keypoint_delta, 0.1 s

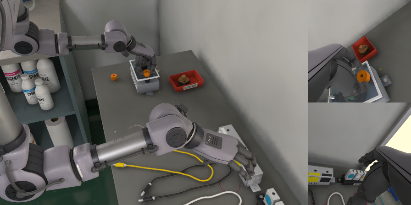R 164 654 501, 29 95 6, 93 -27 -24, 96, tips 15 -12 123, 26 105 124, 5 106 125, -16 106 122, -40 102 103. L -65 740 1047, -1 100 1, -94 0 -33, 12, tips 16 -27 124, 22 -65 126, 5 -45 63, -12 -42 56, -28 -40 51. Base. Camera 838, -3 66 75, 100 5 0

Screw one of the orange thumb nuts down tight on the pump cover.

R500500500500500500500500500 L502500501510500512488500485t500485496i498518494m500500500r500500500l500501500 B500500500
